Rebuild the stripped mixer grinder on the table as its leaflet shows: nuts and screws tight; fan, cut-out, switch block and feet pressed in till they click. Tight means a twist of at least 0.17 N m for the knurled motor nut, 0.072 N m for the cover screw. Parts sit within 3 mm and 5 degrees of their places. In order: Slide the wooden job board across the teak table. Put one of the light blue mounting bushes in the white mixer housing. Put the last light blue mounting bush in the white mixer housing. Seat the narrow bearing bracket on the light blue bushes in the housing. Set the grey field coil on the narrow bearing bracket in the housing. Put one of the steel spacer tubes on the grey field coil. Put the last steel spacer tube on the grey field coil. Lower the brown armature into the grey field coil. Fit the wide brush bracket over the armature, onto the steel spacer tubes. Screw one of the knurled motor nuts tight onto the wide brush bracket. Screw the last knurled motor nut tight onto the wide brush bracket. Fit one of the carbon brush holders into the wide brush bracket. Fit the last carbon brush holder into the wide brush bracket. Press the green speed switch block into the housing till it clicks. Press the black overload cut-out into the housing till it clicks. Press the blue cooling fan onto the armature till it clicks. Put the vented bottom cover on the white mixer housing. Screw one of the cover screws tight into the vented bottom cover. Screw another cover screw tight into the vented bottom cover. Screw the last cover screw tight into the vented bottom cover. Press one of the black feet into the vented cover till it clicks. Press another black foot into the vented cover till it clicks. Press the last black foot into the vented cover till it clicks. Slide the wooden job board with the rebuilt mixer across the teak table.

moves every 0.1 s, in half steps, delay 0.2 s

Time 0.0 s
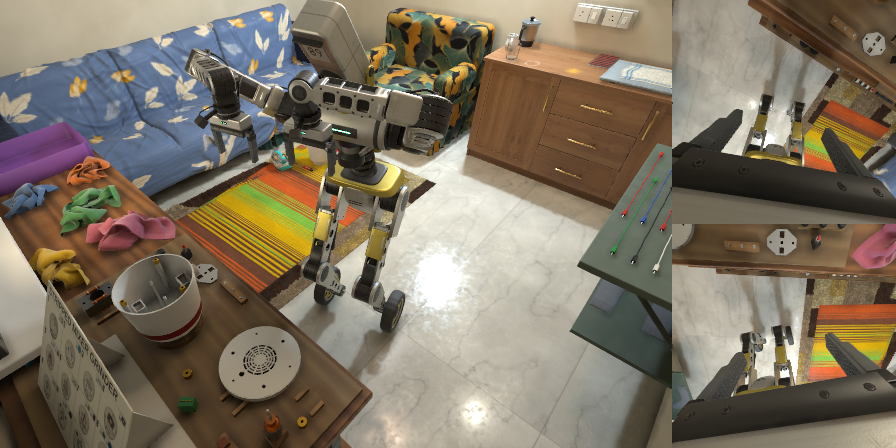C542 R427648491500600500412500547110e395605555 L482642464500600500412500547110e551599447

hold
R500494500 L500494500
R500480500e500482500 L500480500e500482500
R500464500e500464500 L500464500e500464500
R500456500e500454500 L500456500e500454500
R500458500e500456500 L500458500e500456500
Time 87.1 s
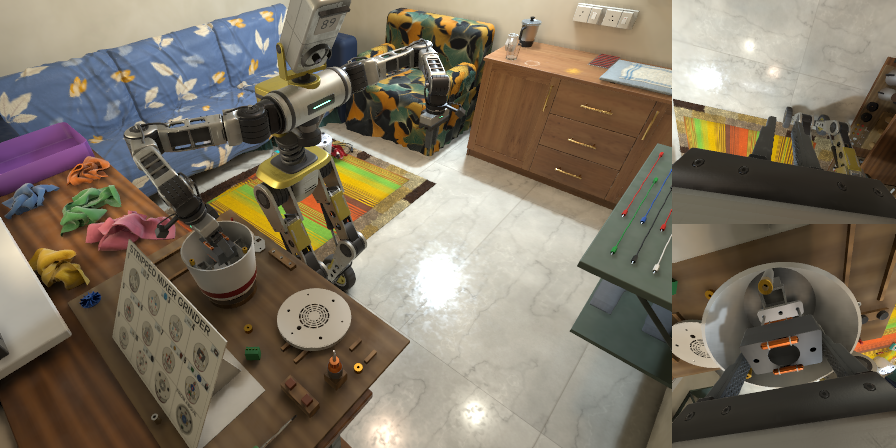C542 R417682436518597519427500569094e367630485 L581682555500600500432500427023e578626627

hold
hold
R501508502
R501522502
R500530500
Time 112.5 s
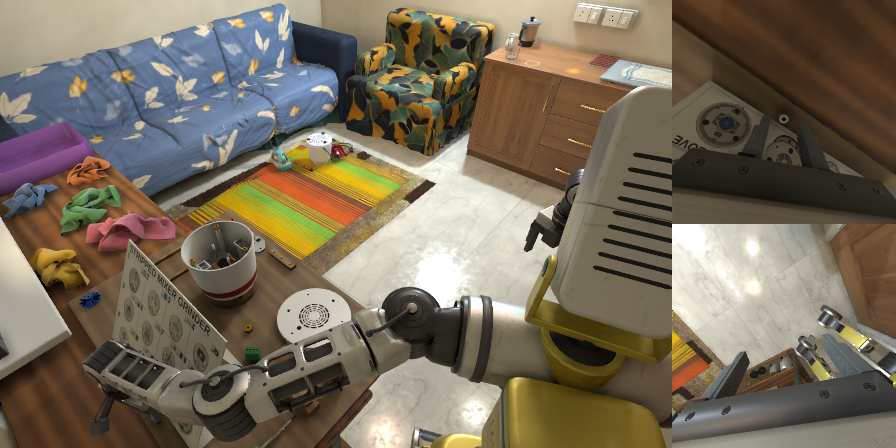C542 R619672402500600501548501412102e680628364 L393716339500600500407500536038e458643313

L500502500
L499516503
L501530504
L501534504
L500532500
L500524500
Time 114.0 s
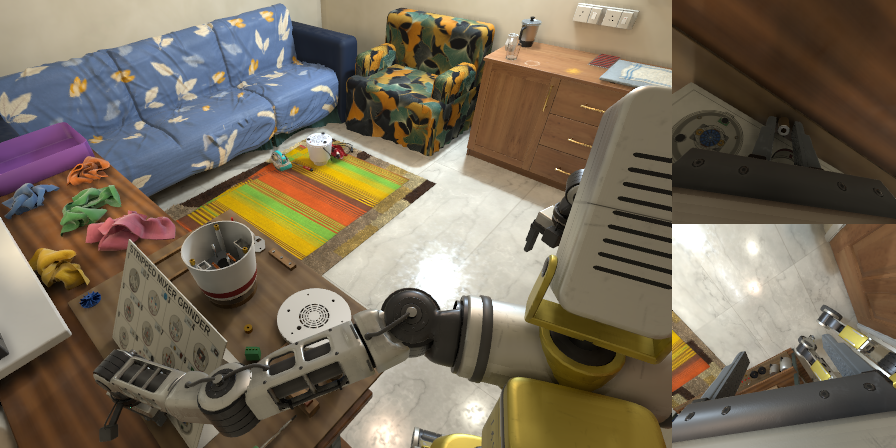C542 R619672402500600501548501412102e680628364 L393725340500600500407500536014e457648316

hold
L500488500
L501474502
L500456514500504500500
L500442529500508500500
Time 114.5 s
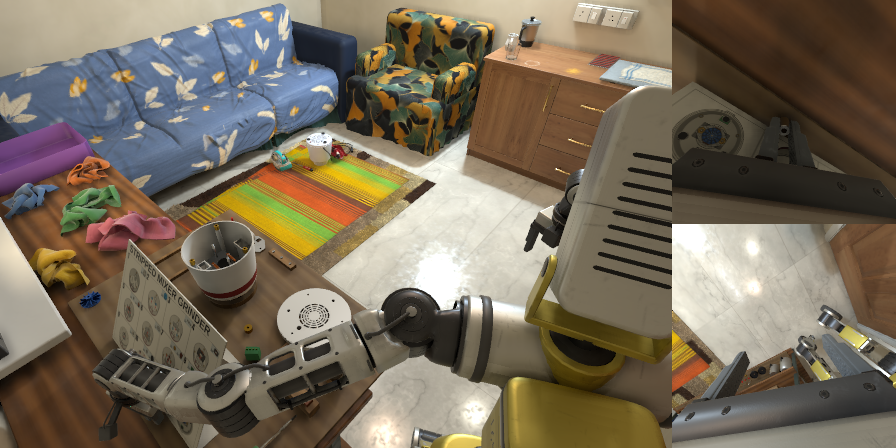C542 R619672402500600501548501412102e680628364 L393723340500600500407500536013e457647316

L499424544500512500500e495466503
L499410552500514500500e494464509
L499404554502516499500
L499404554500516500500
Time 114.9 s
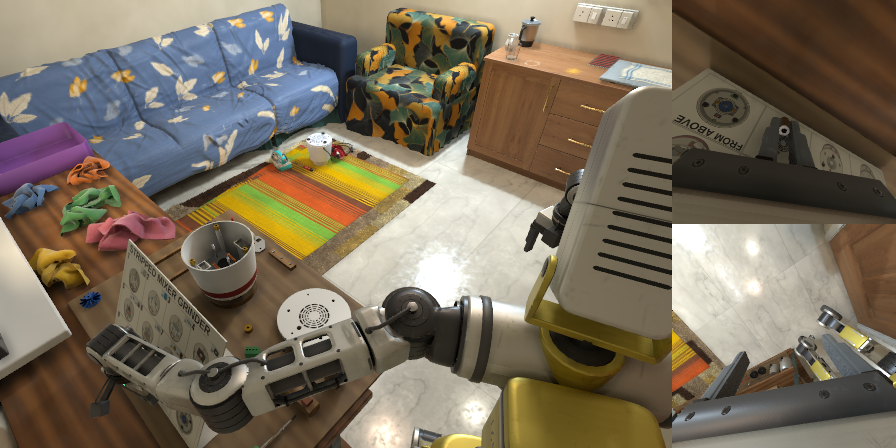C542 R619672402500600501548501412102e680628365 L393709347500600500409500542013e457641315

L499404554500514500500
L500404556500514500500
L499404554500516500500
L499404554500516500500
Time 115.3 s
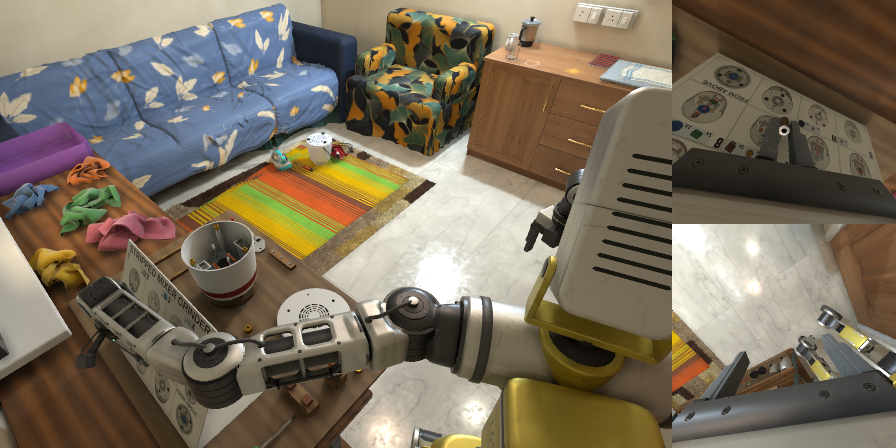C542 R619672402500600501548501412102e680628365 L393688358500600500415499552013e455632320

L501406558500514500500e491472562
L501412562500514500500
L505426564500512500500
L511440565500510500500
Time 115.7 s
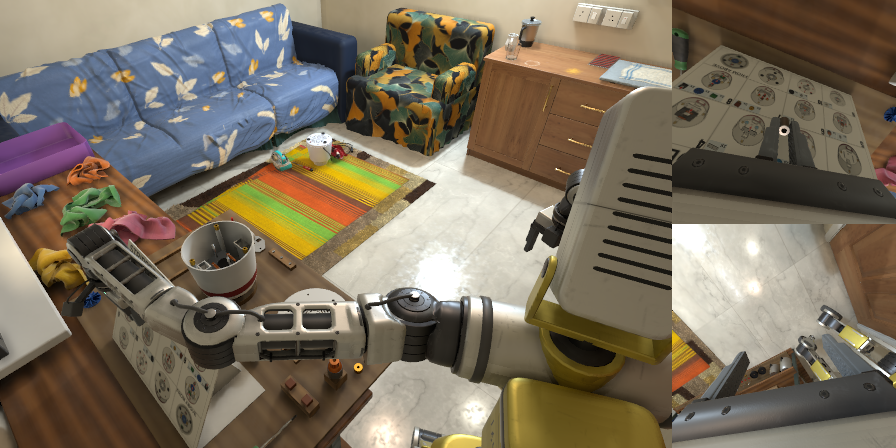C542 R619671402500600501548501412102e680628365 L393668370500600501421499561013e453624330

L513456561500508500500
L512474553500506500500
L512484545500504500500
L512486543500504500500
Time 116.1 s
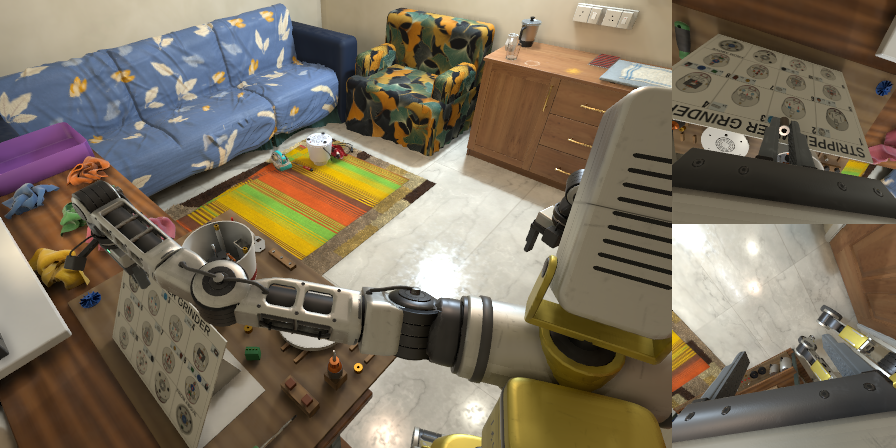C542 R619672402500600501548501412102e680628365 L395655385500600500426499567013e454619347

L512486543500504500500
L513492544500504500500
L517498549500504500500
L519500552500504500500
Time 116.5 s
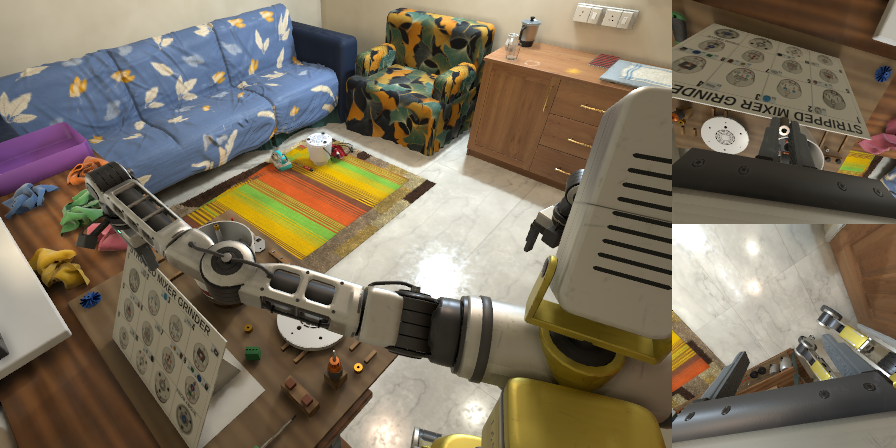C542 R619672402500600501548501412102e680628365 L398653393500600500428500569013e456617353

L522500553500504500500
L533512565502508499500
L545528580502512499500
L553546580500516500500
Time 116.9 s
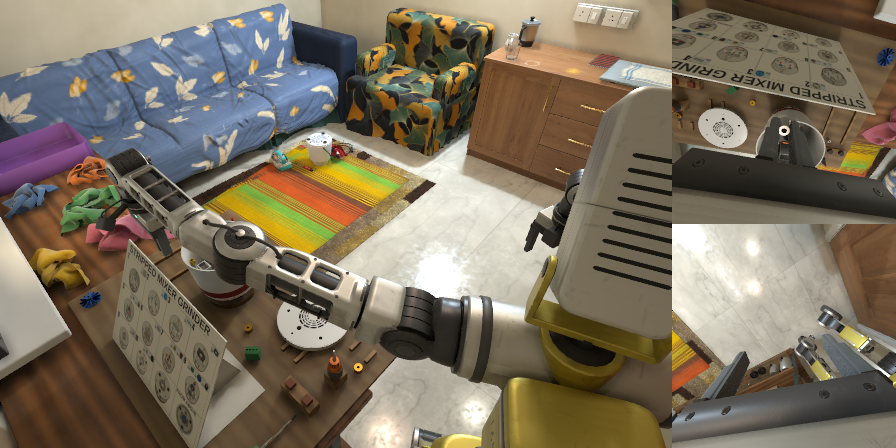C542 R619672402500600501548501412102e680628365 L402653404500600500430500571013e459615362

L556558571500518500500
L557568562502518499500
L557574555502518499500
L548572545500516500500
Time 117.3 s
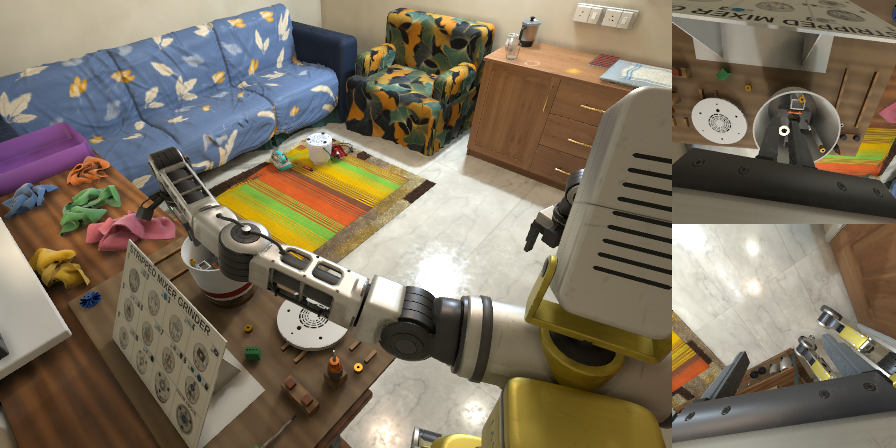C542 R619672402500600501548501412102e680628365 L415665422500600500440500580013e459618365

L535564534500514500500
L520550518
L507538507
L500522500
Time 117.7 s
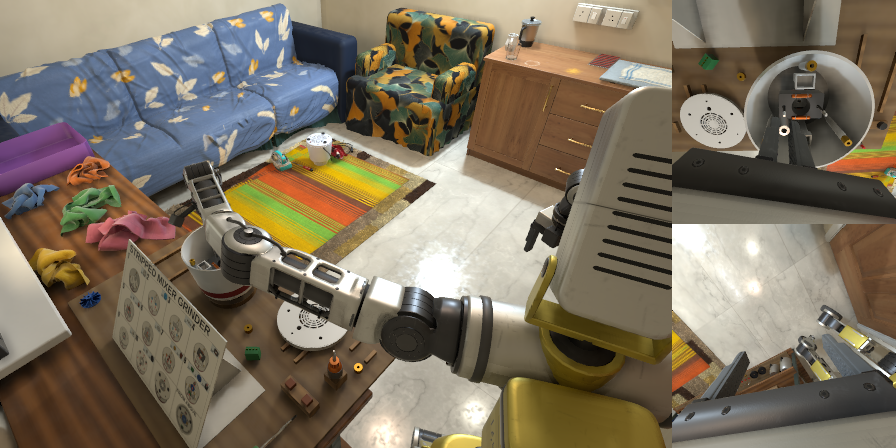C542 R619672402500600501548501412102e680628365 L423678429500600500448500585013e459621367

hold
hold
hold
L498502501
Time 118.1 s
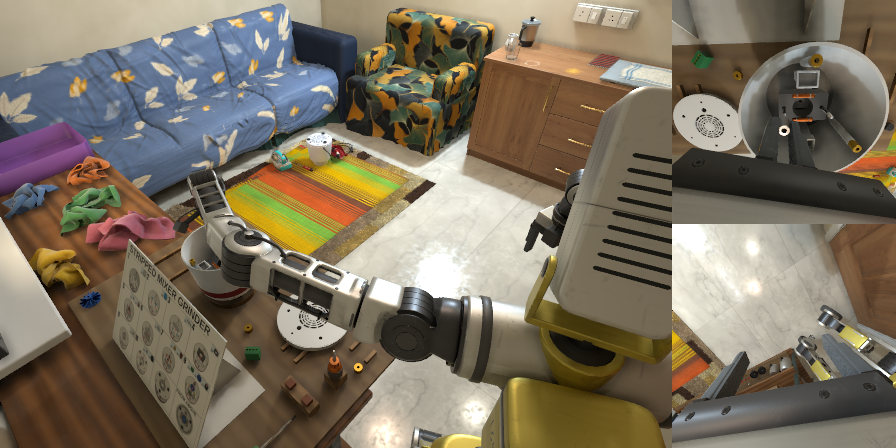C542 R619672402500600501548501412102e680628365 L423682429500600500448500585013e459623367

L499506503
L501508502
L500508500
L499510498
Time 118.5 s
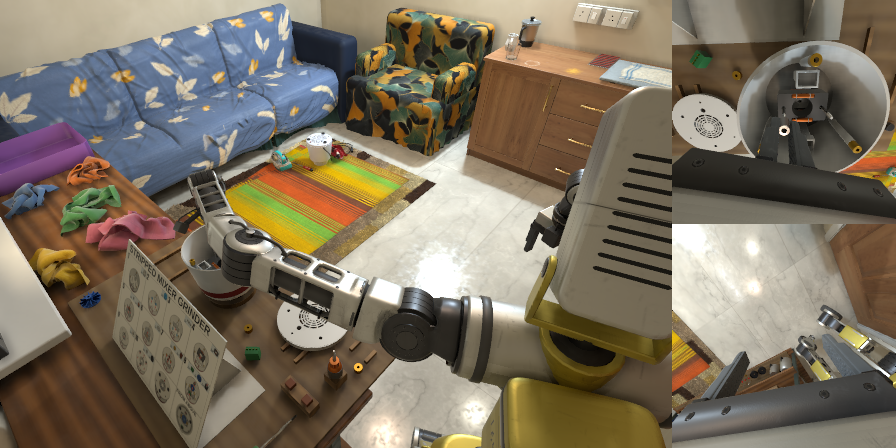C542 R619672402500600501548501412102e680628364 L423683429500600500448500585013e459622367

L500508500
L500508500
L500508500501500502500
L500506500
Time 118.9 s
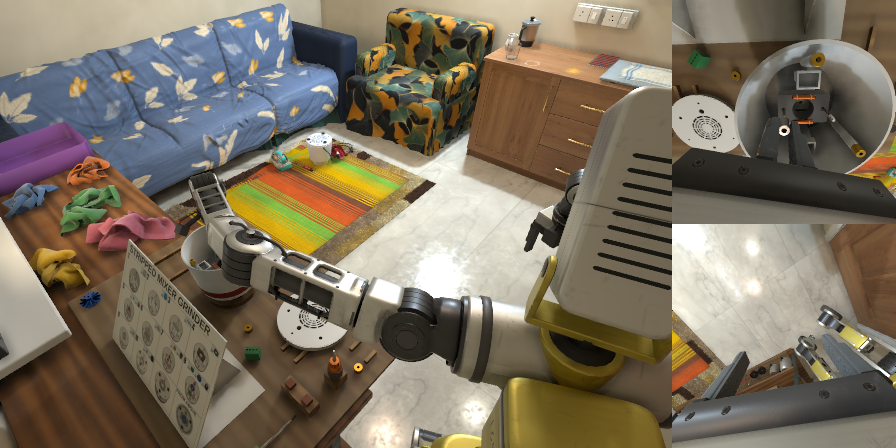C542 R619672402500600501548501412102e680628364 L423685429500600500448500585013e459623367

hold
hold
L500512500
L500526500
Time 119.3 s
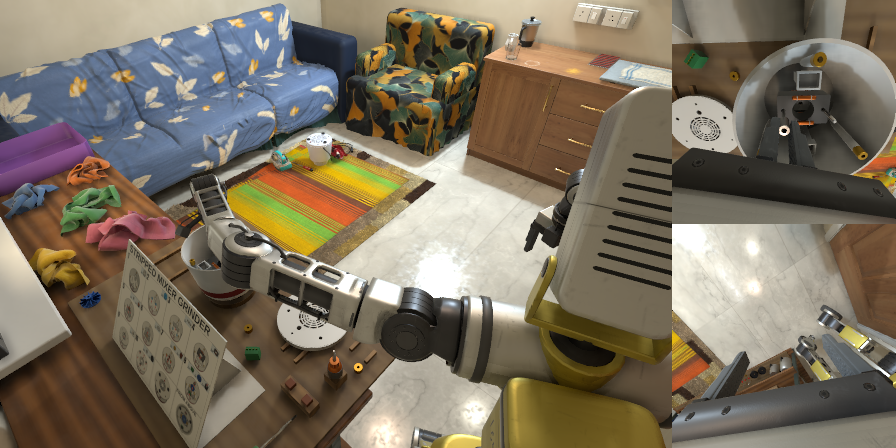C542 R619672402500600501548501412102e680628364 L423686429499600500448499585013e459624367

L500534500499500498500
L500534500
L500530500
L500524500
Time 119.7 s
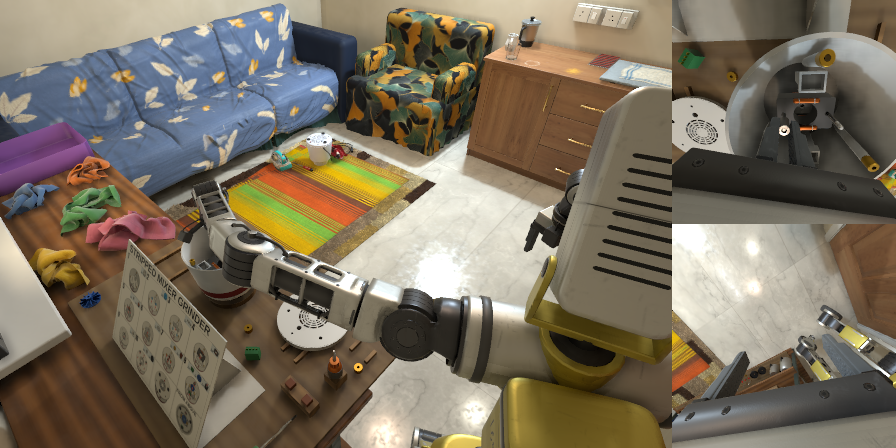C542 R619672402500600501548501412102e680628364 L423691429500600500448500585013e459624368

L500518500
L501512502
hold
L500500500500500500510
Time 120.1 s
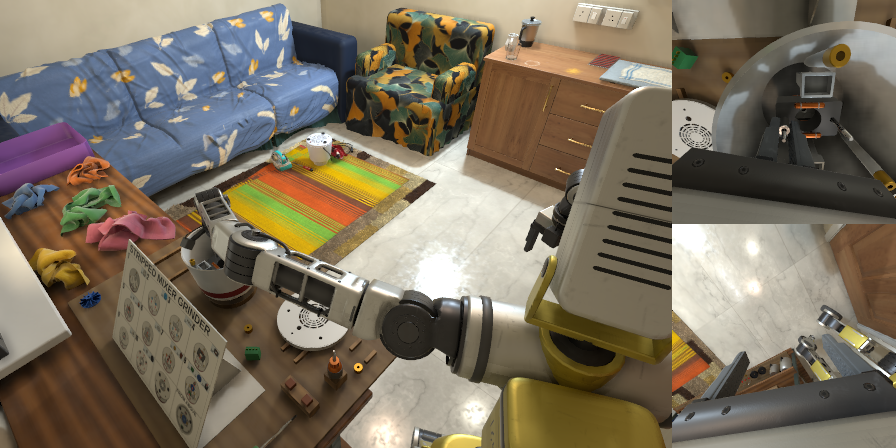C542 R619672402500600501548501412102e680628365 L423696429500600500448500585013e460625369

L500500500500500500507
hold
L500500500
hold
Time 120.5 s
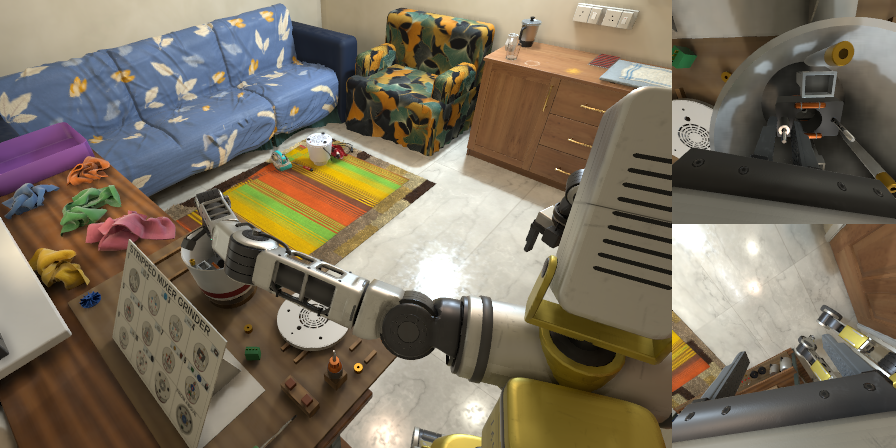C542 R619672402500600501548501412102e680628364 L423696430500600500448500585020e460625370

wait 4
L500474500
L500446500
L500432500
L503430498500502500500e493492490
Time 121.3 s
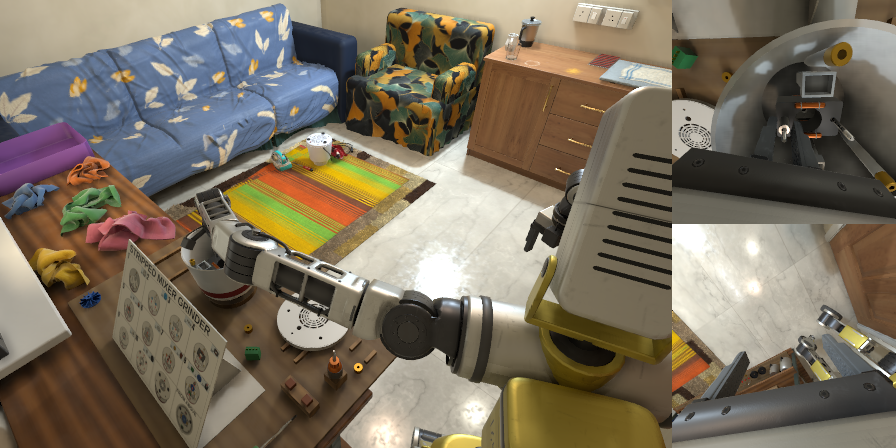C542 R619672402500600501548501412102e680628364 L423695429500600500448500585020e460625369

L519428499500508500500e490508478
L539428497499514498500e487528477
L568448497497518499500
L590472494498522501500
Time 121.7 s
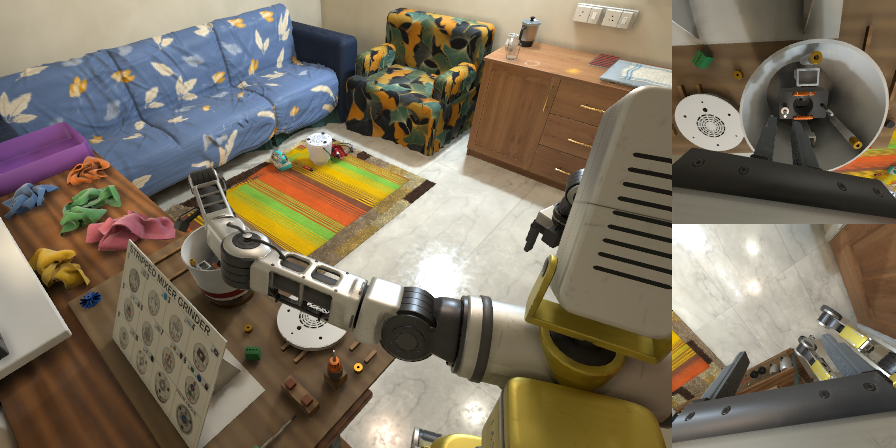C542 R619672402500600501548501412102e680628365 L425679429500600500450500587020e458624365

L604490496500524500500e502588492
L608496494500522500500e500544486
L612500491498524501500e496510483
L614502490499524498500e497500492
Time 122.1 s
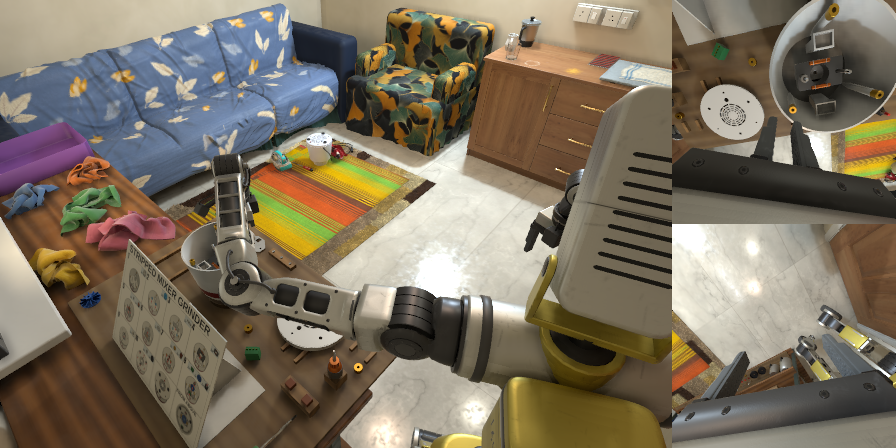C542 R619672402500600500548500412102e680628364 L442671429500600500464500593020e457640362

L614504492498524497500
L615504494498524497500
L615502494499526498500
L615500494499526498500
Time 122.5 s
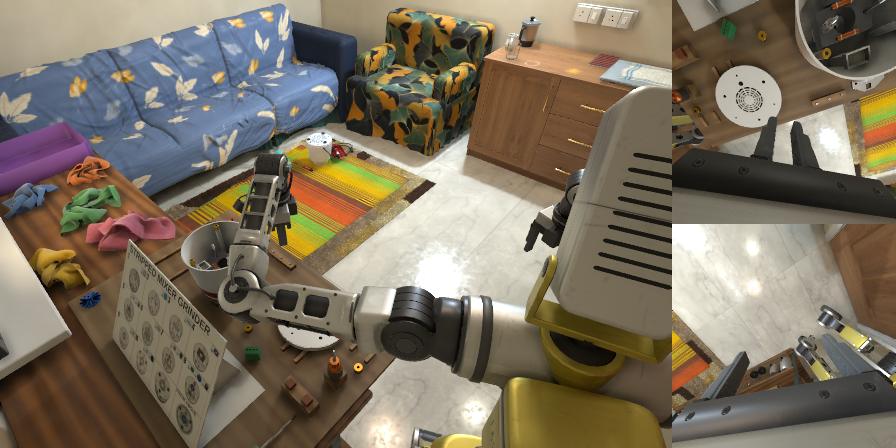C542 R619672402500600501548501412102e680628365 L466671427499600500480500598020e457641360

L615502494499524498500
L615502491499524496500
L615504491499524496500e527402532
L615504491498524497500e539408543
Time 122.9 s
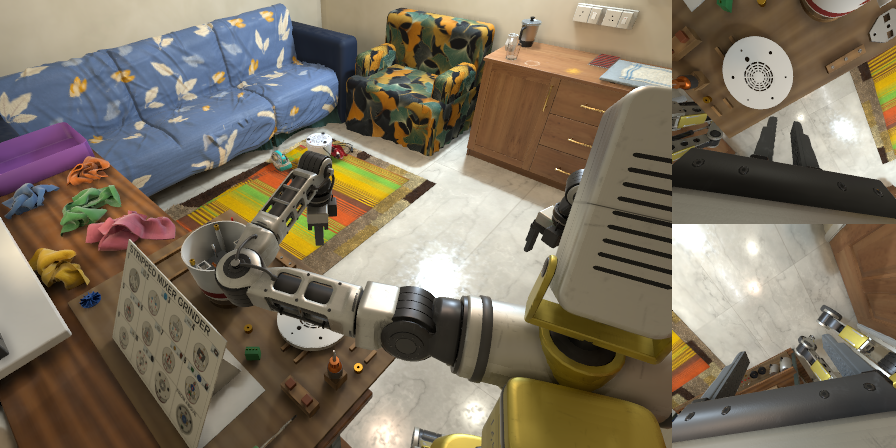C542 R619672402500600501548501412102e680628365 L489671426498600500498500600020e457629363

L616504493498524497500e551420553
L616502493498524497500
L616502493499524498500
L617504490499524498500
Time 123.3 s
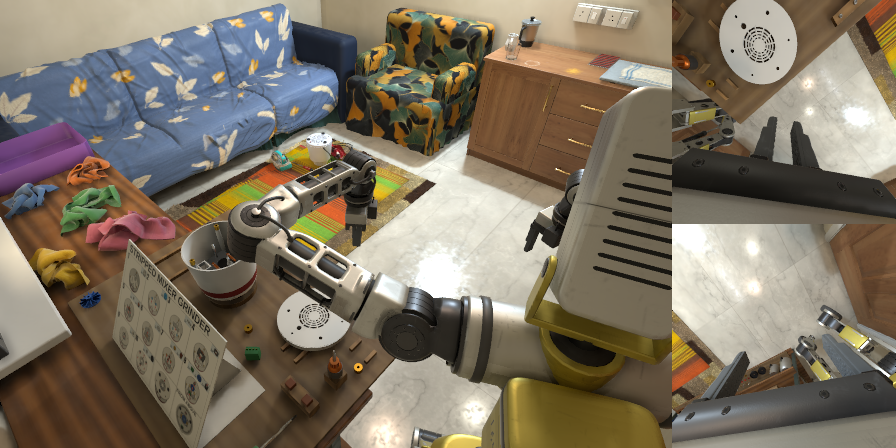C542 R619672402500600501548501412102e680628365 L513671425499600500516500599020e465609372

L617506490498526497500
L617504490498524497500
L606504492498522497500
L589504492498518497500
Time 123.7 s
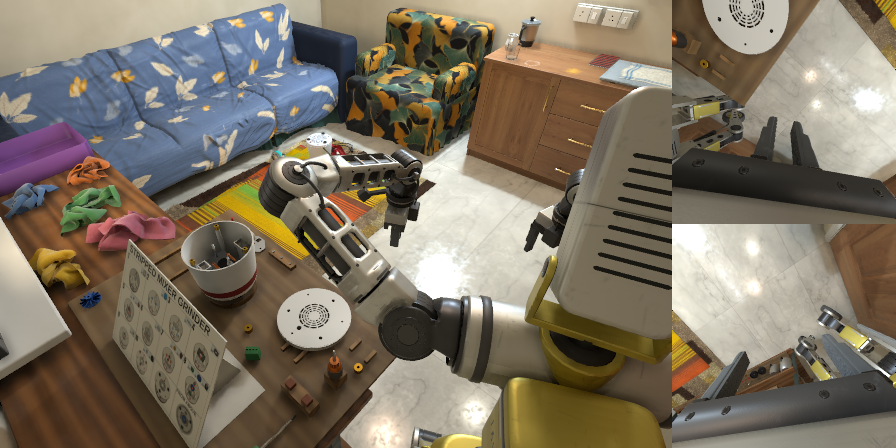C542 R619672402500600501548501412102e680628365 L537671424498600500533500594020e481596384

L567504495498514497500e548496528
L548504496501510497500e530508523
L528502498e513510515
L511502498499502498500
